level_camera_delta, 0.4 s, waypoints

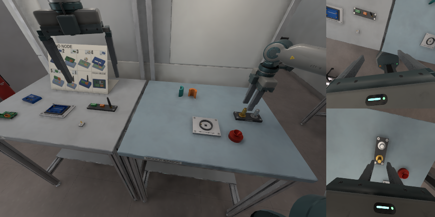R 424 424 502, 0 100 -1, -13 -1 -99, 46. L -218 197 376, 0 100 0, 97 0 25, 128. Camera 518, 0 67 74, 100 0 0

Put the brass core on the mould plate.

R502549504501503500500 L500500500500500500500
